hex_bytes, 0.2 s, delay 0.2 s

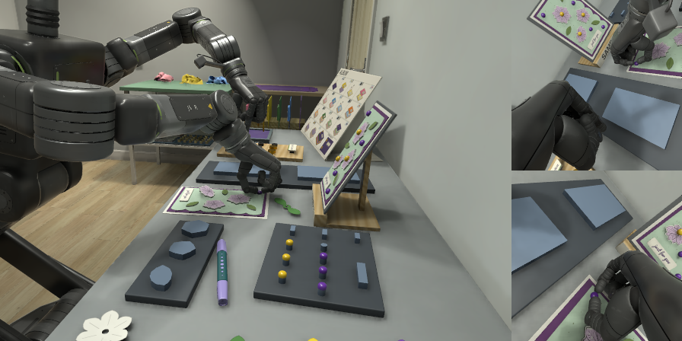R 20 324 775, 0 100 0, 98 0 22, 1, tips 19 35 106, 19 56 108, 6 45 64, -10 43 57, -22 42 52. L -16 212 963, 0 100 -1, -74 1 67, 0, tips 21 -44 80, 18 -46 124, 7 -44 75, -10 -40 66, -22 -39 60. Base. Camera 325, 1 32 95, 100 -3 0

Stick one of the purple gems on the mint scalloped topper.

7FC7FA7F2800800800FEA7FF7D38167F482A80A800800800800800800800800800800800800800800800FFF800800800800800800800800800800800800800800800800800800
